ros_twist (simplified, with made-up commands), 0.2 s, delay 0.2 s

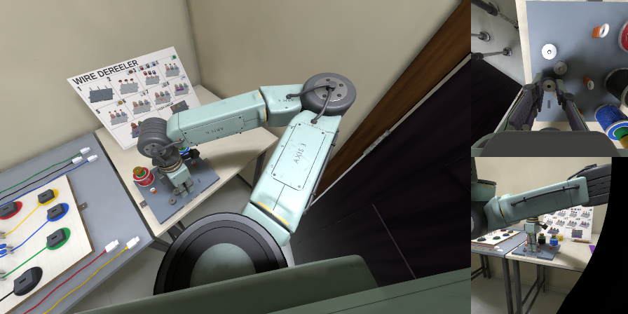R 498 120 829, 0 0 -100, 83 55 0, 21. Base. Head -10 54. Camera 228 -12 1337, 58 -10 -81, -17 -99 0

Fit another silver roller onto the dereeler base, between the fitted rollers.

twist: {linear: {x: 0.001, y: 0.000, z: -0.025}, angular: {x: 0.00, y: 0.00, z: 0.00}}
gripper: {position: 0.013}
cmd_vel: {linear: {x: 0.000, y: 0.000}, angular: {z: 0.00}}
head: {pan: 0.00, tilt: 0.00}
